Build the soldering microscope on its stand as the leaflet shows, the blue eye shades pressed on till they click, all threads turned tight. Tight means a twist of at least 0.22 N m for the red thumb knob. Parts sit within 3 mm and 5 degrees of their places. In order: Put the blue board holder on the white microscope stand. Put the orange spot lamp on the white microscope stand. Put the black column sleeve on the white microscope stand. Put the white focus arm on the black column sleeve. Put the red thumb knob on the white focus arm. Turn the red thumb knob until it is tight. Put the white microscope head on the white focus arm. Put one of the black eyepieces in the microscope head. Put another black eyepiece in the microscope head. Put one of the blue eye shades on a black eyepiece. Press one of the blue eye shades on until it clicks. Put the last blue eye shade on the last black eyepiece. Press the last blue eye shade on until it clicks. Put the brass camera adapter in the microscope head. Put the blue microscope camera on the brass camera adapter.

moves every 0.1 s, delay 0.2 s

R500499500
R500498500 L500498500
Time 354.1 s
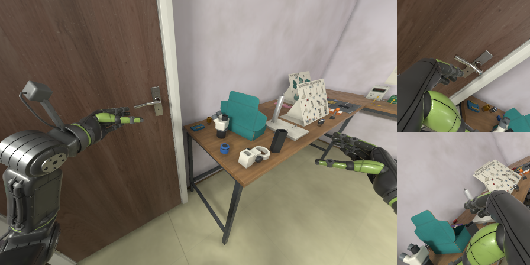C532 R594560323445518582575468558096t515488623i521606624m504606625r487607622l472604602e603622225 L446546346572517567569493428096t515512623i521394624m504394625r487393622l472396602e397604281 E506532

R500494500e500495500 L500494500e500495500
R500489500e499489499 L500489500e500489499
R500484500e499484499 L500484500e500485499
R500481500e500481500 L500480500e500481500
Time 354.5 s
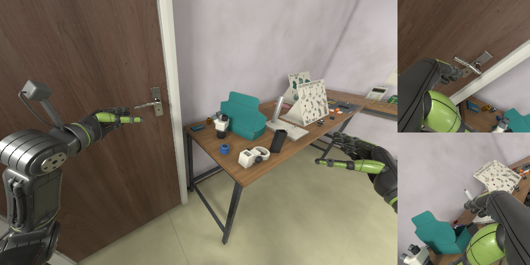C532 R594560323445518582575468558096t515488623i521606624m504606625r487607622l472604602e603623225 L446545346572517567569493428096t515512623i521394624m504394625r487393622l472396602e397604281 E506532

R500476500e502478502 L500476500e500477502
R500474500e503476503 L500474500e499475504
R499475500e503478502 L500476500e500476503
R499478500e501479501 L499478500e500479501
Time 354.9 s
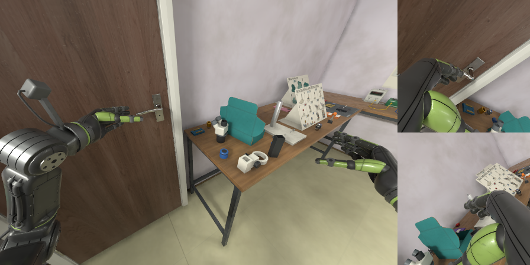C532 R595560323445518582575469558096t515488623i521606624m504606625r487607622l472604602e603622225 L446545346572517567569493428096t515512623i521394624m504394625r487393622l472396602e397603282 E506532

R500479500e500480500 L499479500e500480500
R500481500e499481499 L500481500e500481499
R500480499e499481500 L500480500e500481499
R500480499e499481500 L500480499e500481499
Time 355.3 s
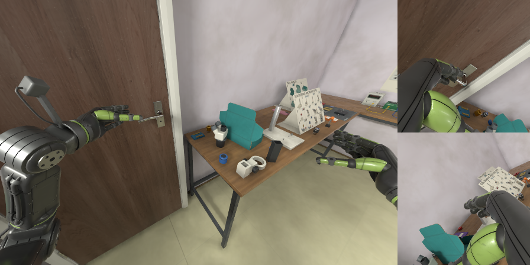C532 R594559323445518582575468558096t515488623i521606624m504606625r487607622l472604602e604621226 L446544346572517567569493428096t515512623i521394624m504394625r487393622l472396602e397602283 E506532

R500479500e500480500 L500479499e500480500
R500479500e501479500 L500479500e500479500
R500480500e500480500 L500480500e500481500
R500479499e500481500 L500480499e500481500
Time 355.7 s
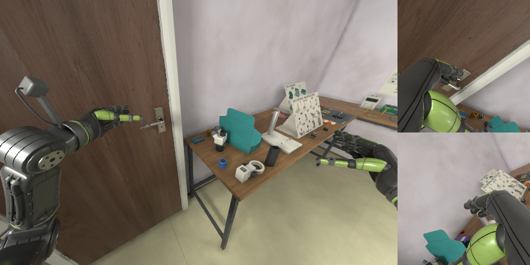C532 R594559323445518582575468558096t515488623i521606624m504606625r487607622l472604602e604621226 L446544346572517567569493428096t515512623i521394624m504394625r487393622l472396602e397602282 E506532

R500481499e499481500 L500481499e500482499
R499481499e499481499 L500480500e500481499
R499479500e500480500 L499479500e500480500
R500478500e500480501 L499479499e500480500
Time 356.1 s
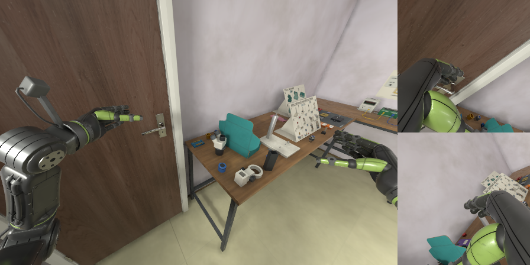C532 R594559323445518582575469558096t515488623i521606624m504606625r487607622l472604602e604622226 L446544346572517567569493428096t515512623i521394624m504394625r487393622l472396602e397603282 E506532

R500480499e499480500 L500480499e500481499
R500479499e499480499 L500479499e500480500
R500479499e499480499 L500479499e500480499
R500482499e498481497 L500482499e500483497
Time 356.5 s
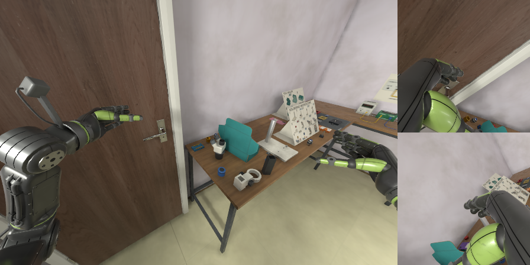C532 R594559323445518582575469558096t515488623i521606624m504606625r487607622l472604602e604622225 L446544346572517567569493428096t515512623i521394624m504394625r487393622l472396602e397603282 E506532

R500487499e496485496 L500487499e501487495
R500492499e497491497 L500492499e501493497
hold
hold
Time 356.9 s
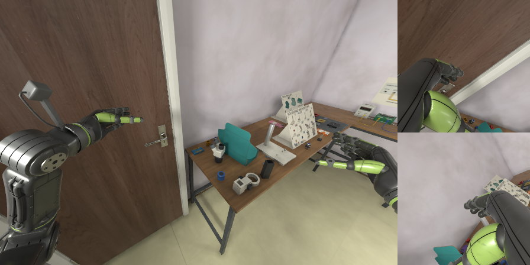C532 R595561323445518582575468558096t515488623i521606624m504606625r487607622l472604602e603623224 L446546346572517567569493428096t515512623i521394624m504394625r487393622l472396602e397604281 E506532

hold
hold
hold
R499498499 B501499500
B503495500
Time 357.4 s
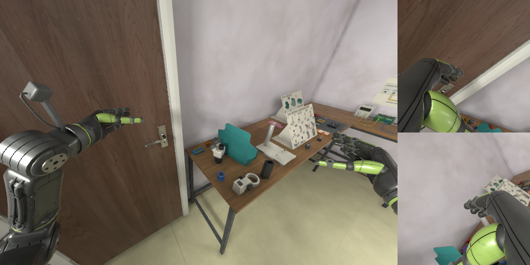C532 R595561323445518582575469558096t515488623i521606624m504606625r487607622l472604602e603622224 L446546346572517567569493428096t515512623i521394624m504394625r487393622l472396602e397604281 E506532

L500498499 B507488499
B512479498
B517471497
B521465497
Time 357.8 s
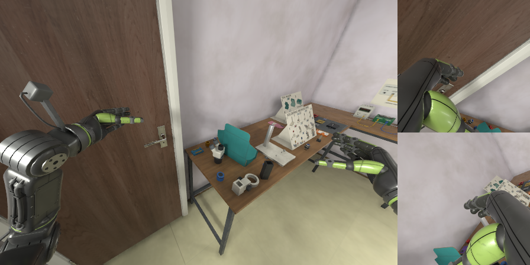C532 R595560323445518582575468557096t515488623i521606624m504606625r487607622l472604602e605622225 L446546346572517567569493428096t515512623i521394624m504394625r487393622l472396602e399604282 E506532

B525459496
B527454496
B530449495
B532445495
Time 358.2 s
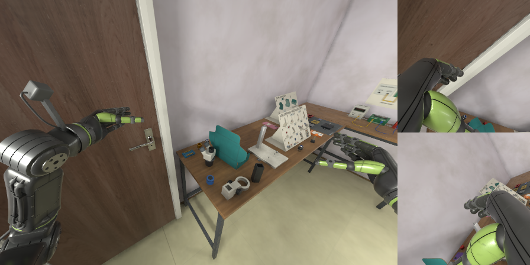C532 R595561323445518582576469557096t515488623i521606624m504606625r487607622l472604602e606622225 L447545346572517567569493428096t515512623i521394624m504394625r487393622l472396602e400604283 E506532

B534443495
B535442495
B534442494
B533442495
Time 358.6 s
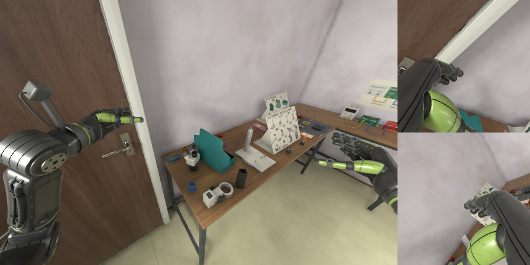C532 R594560323445518582575468557096t515488623i521606624m504606625r487607622l472604602e603622224 L446546346572517567569493428096t515512623i521394624m504394625r487393622l472396602e397604281 E506532

B533444495
B532447495
B529452495
B525457496
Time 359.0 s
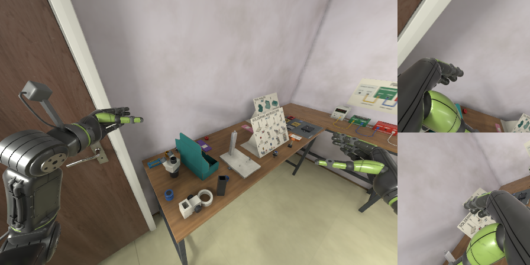C532 R594561323445518582575469558096t515488623i521606624m504606625r487607622l472604602e603622224 L446545346572517567569493428096t515512623i521394624m504394625r487393622l472396602e397604281 E506532

B522462497
B519468498
B514476498
B509484498
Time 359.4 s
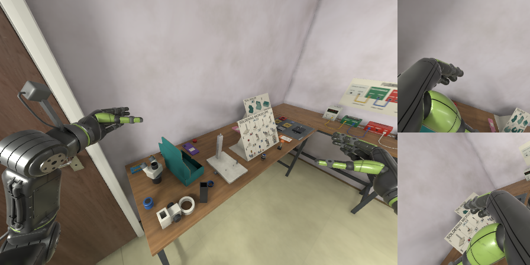C532 R594561323445518582575469558096t515488623i521606624m504606625r487607622l472604602e602622224 L446545346572517567569493428096t515512623i521394624m504394625r487393622l472396602e396604280 E506532

B505492499
B504496500
B510493499
B521486498
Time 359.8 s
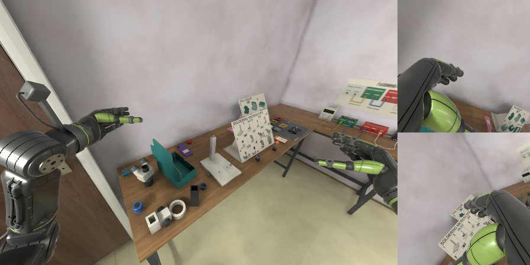C532 R594561323445518582575469558096t515488623i521606624m504606625r487607622l472604602e601622224 L445545346572517567569493428096t515512623i521394624m504394625r487393622l472396602e395604280 E506532

B531479497
B540473496
R506503505 B546469495
B550466495
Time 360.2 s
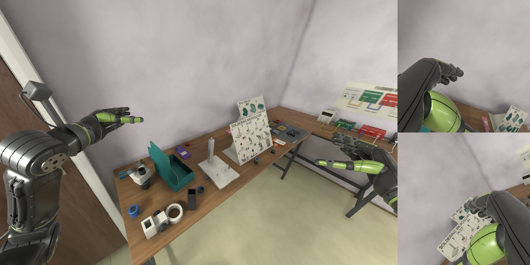C532 R595560324446518582575468557096t515488623i521606624m504606625r487607622l472604602e605622226 L447545347572516567569493428096t515512623i521394624m504394625r487393622l472396602e399604283 E506532

B550465495
B548467495
B544471496
B538474496
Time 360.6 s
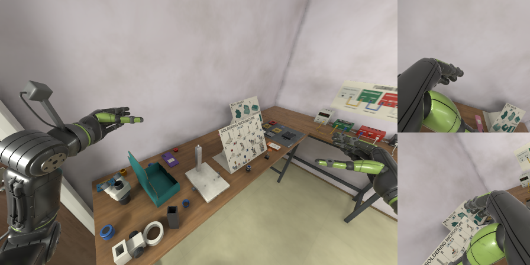C532 R594561323445518582575469558096t515488623i521606624m504606625r487607622l472604602e605622226 L446546346572517567569493428096t515512623i521394624m504394625r487393622l472396602e399604283 E506532

B529480497
B518487498
B508494499
hold
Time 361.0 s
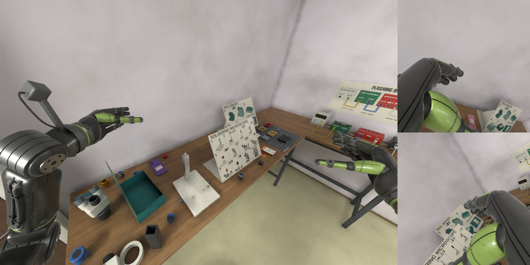C533 R594561322445518582575469558096t515488623i521606624m504606625r487607622l472604602e602622222 L446546346572517567569493428096t515512623i521394624m504394625r487393622l472396602e396603279 E506532

hold
hold
hold
hold
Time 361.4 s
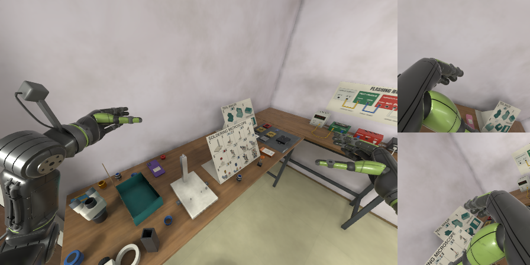C532 R594560322445518582575468558096t515488623i521606624m504606625r487607622l472604602e603622224 L446545346572517567569493428096t515512623i521394624m504394625r487393622l472396602e397604281 E506532

hold
hold
hold
hold
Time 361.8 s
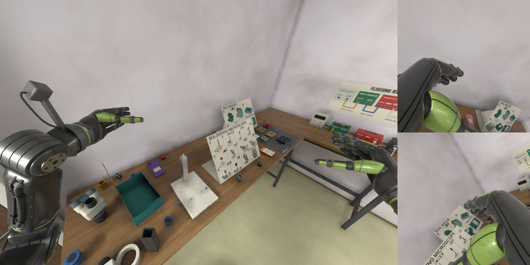C532 R594561323445518582576469558096t515488623i521606624m504606625r487607622l472604602e603622224 L446546346572517567569493428096t515512623i521394624m504394625r487393622l472396602e397604281 E506532

hold
Lr500501500
Li501500500m501500500r500518501l500505503
Li502500500r501547490l503533506
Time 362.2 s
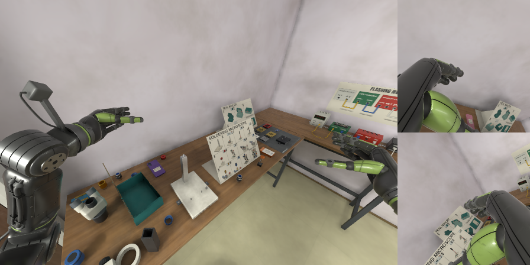C532 R594561323445518582575468558096t515488623i521606624m504606625r487607622l472604602e603622224 L446545346572517567569493428096t515512623i521394624m504394625r487393622l472396602e397604281 E506532

Li502500500m502500500r502561461l507560489
Lr502542450l507555459
Lr501515460l502526455
Lr501502482l501504472
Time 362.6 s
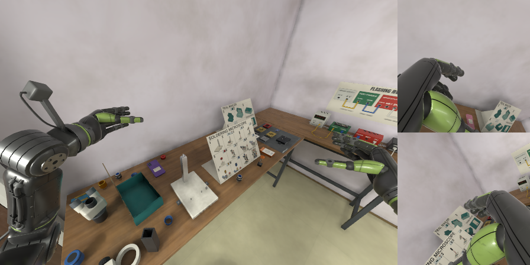C532 R594561323445518582575469558096t515488623i521606624m504606625r487607622l472604602e603622224 L446546346572517567569493428096t515512623i523395624m505394625r488445607l476434607e397604281 E506532

Ll500499491
L499500499t500496501i500506501m500505500r500500498l501500496
L492506500498500502500t500489501i500508501m500511500
L483514500496501505500t500492501i500507501m500505500
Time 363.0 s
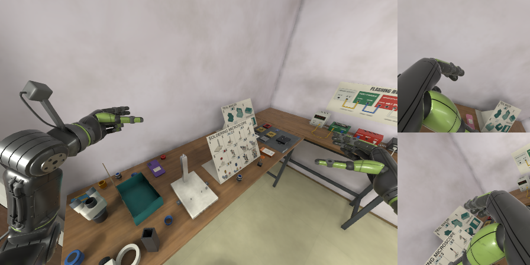C532 R594561323445518582575469558096t515488623i521606624m504606625r487607622l472604602e603622224 L446545346572517567569493428096t515512623i523394624m506394625r490460567l479461562e397604281 E506532

L473523500495501507500t500495500i501504500m500505500
L466530499493501509500t500493501i500504500m500504500r500500499
L463532499492501510500t500499500i500501500m500503500
L463533500492501511500
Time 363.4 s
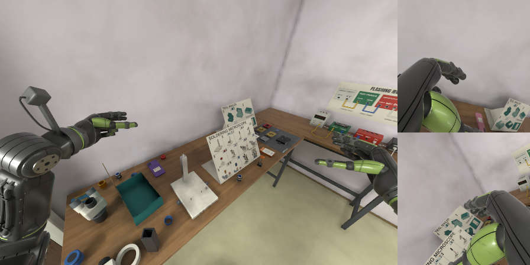C532 R594561323445518582575469558096t515488623i521606624m504606625r487607622l472604602e603622224 L439552347571525566569494428085t515503624i523404626m506402625r490460566l479461559e393606273 E506532

L462535500491501511500
L462535501491501511500
L462535501491501511500
L463535501491502512500
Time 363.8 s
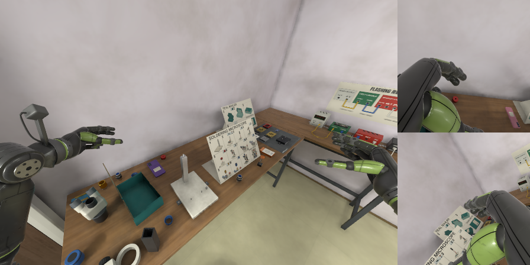C532 R594560323445518582575468558096t515488623i521606624m504606625r487607622l472604602e603622224 L422568347567544560568496427081t515501624i523405626m506405625r490460566l479461559e389609259 E506532

L463535501492502512500
L462534501492501511500
L463534501491500511500
L463535501491501511500
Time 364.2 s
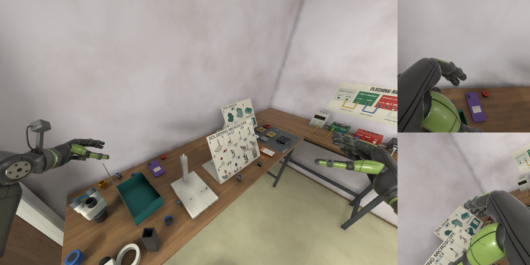C532 R594560323445518582575468558096t515488623i521606624m504606625r487607622l472604602e603622224 L405585347559563551566498425082t515501624i523405626m506405625r490460566l479461559e386609250 E506532

L464535501492501511500
L463535502492501511500
L463535502492501511500
L463535501491501512500
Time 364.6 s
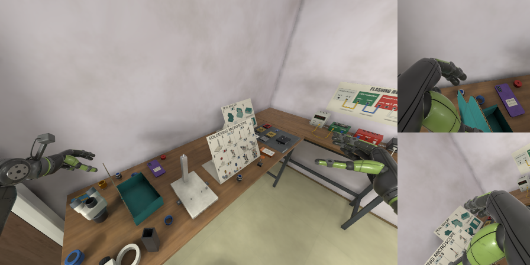C532 R594560323445518582575468558096t515488623i521606624m504606625r487607622l472604602e603622224 L388601347549578540565499424082t515501624i523405626m506405625r490460566l479461559e384607245 E506532

L464535501491501512500
L465535502492501511500
L464535502492501511500
L464535501492501511500
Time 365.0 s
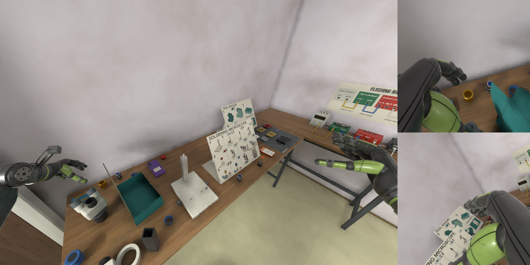C532 R594560323445518582575468558096t515488623i521606624m504606625r487607622l472604602e603622224 L371618347535589528564499423082t515502624i523405626m506405625r490460566l479461559e381604245 E506532

L465535502492501512500
L466536502493501511500
L471535502494501510500
L478533502495501508500
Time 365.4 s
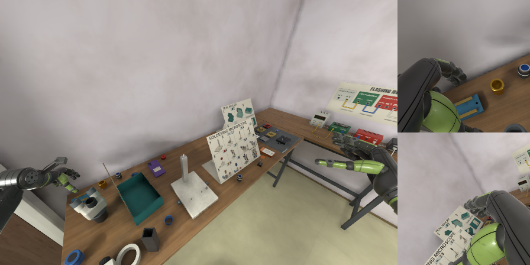C532 R594560323445518582575468558096t515488623i521606624m504606625r487607622l472604602e603622224 L354635348520597515562499421082t515502624i523405626m506405625r490460566l479461559e380600249 E506532

L487528501497500505500
L495521501
L500511500500500501500
L501502500
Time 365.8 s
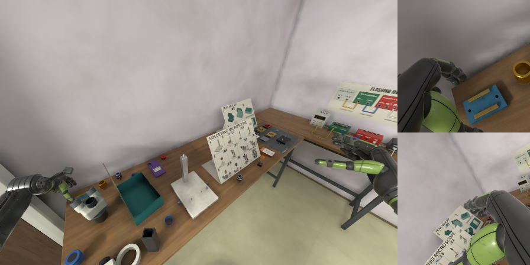C532 R594560323445518582575468558096t515488623i521606624m504606625r487607622l472604602e603622224 L343650347509599506561499421082t515502624i523405626m506405625r490460566l479461559e382601254 E506532

hold
hold
hold
hold
L501498499
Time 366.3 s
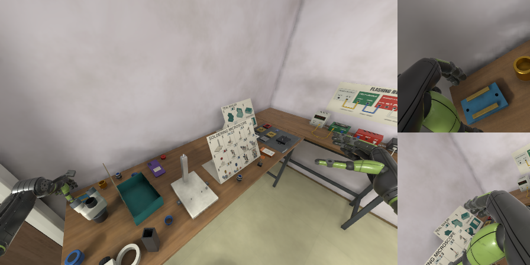C532 R594560323445518582575468558096t515488623i521606624m504606625r487607622l472604602e603622224 L342653348509599506561500421082t515502624i523405626m506405625r490460566l479461559e383602255 E506532

L502497499
hold
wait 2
L500510503500500501500t500495500i500504500m500505500
L499522506501500501500
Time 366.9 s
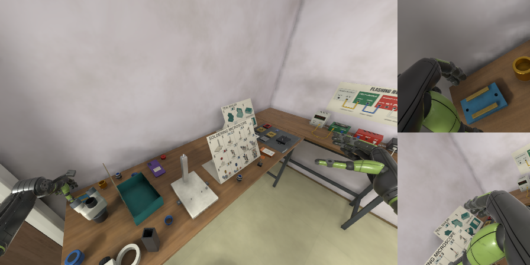C532 R594560323445518582575468558096t515488623i521606624m504606625r487607622l472604602e603622224 L343653348509599506561500421082t515502624i523405626m506405625r490460566l479461559e382602255 E506532

L499528508501500501500t500495500i500504500m500505500
L499528508t500495500i500504500m500505500
L500524505t500495500i500504500m500505500
L501518502500500501500t500495500i500504500m500505500
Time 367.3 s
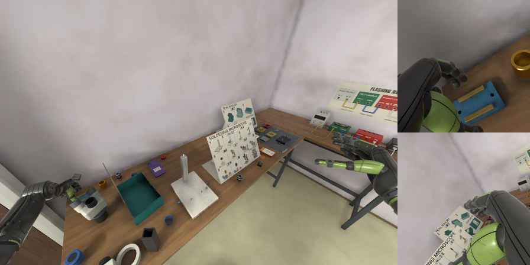C532 R594560323445518582575468558096t515488623i521606624m504606625r487607622l472604602e603622224 L342663350508599507561501421071t515496624i523409626m506411625r490460566l479461559e386605260 E506532

L501509500t500496500i500504500m500505500
L501501499501500501500t500496500i500504500m500505500
Lt500496500i500504500m500505500
Lt500496500i500504500m500505500
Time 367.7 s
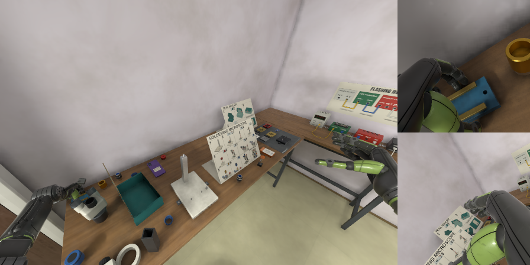C532 R594560323445518582575468558096t515488623i521606624m504606625r487607622l472604602e603622224 L342670351507600506561501421061t515491624i523414626m506416625r490460566l479461559e389606264 E506532

Lt500496500i500505500m500505500
Lt500496500i500505500m501500500
Lt500501500i500505500m500499500
Li500505500
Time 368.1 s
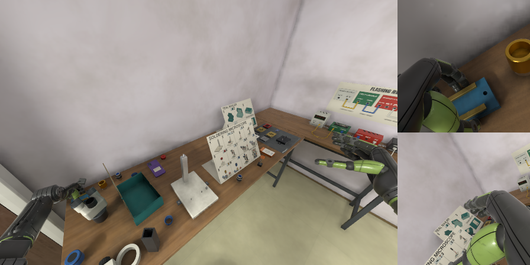C532 R594560323445518582575468558096t515488623i521606624m504606625r487607622l472604602e603622224 L342670352506600507561502421051t515487624i523420626m506422626r490460566l479461559e389607264 E506532

Lt500495499i500502499m500503499
Lt501485498i500504499m500507498r500500498l500499498
Lt501477497i499508499m500510498r500500497
Lt501478497i499510499m500510498r500500497l501500497
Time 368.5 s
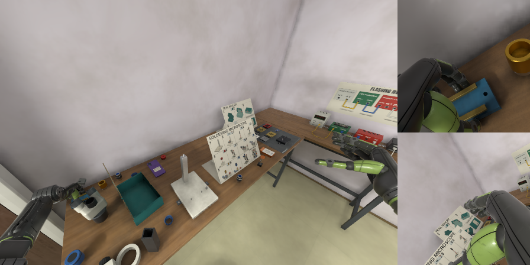C532 R594560323445518582575468558096t515488623i521606624m504606625r487607622l472604602e603622224 L342670352506600507561502421050t515487624i524423625m506422625r490460566l479461559e389607264 E506532

L500496499t501478496i499512498m500512497r500500497l501499498
L500487499r500500497l501499498
L500474499r500500497l500500498
L500460499r500500497l500500498
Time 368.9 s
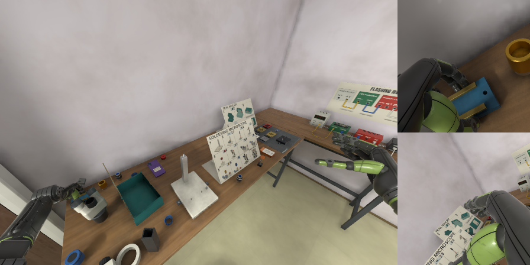C532 R594560323445518582575468558096t515488623i521606624m504606625r487607622l472604602e603622224 L342670351507600507561502421047t515484624i524422625m506422625r490460562l479460556e389607264 E506532

L500451498
L501446498r500499498l500499498
L501445498
L501445499
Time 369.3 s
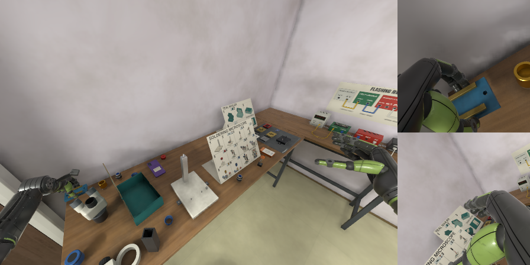C532 R594560323445518582575468558096t515488623i521606624m504606625r487607622l472604602e603622224 L342652351506600507561502421046t515484624i524423625m507423625r490460559l479460553e384603259 E506532

L501445499t502478496r500499499l500499499e487477499
L502445499e488476500
L505445498
L513447498r500499499l500500499
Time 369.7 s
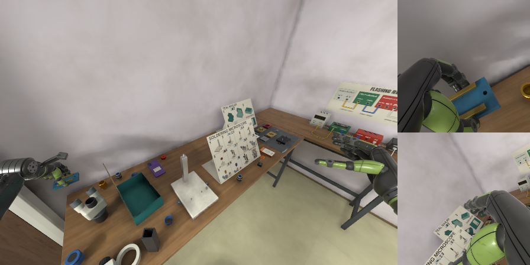C532 R594561323445518582575468558096t515488623i521606624m504606625r487607622l472604602e603622224 L342628351506600507561502421046t515484624i524423625m507423625r490459557l478458552e378594257 E506532

L521450499
L532458499
L542467500
L548479500499500500500
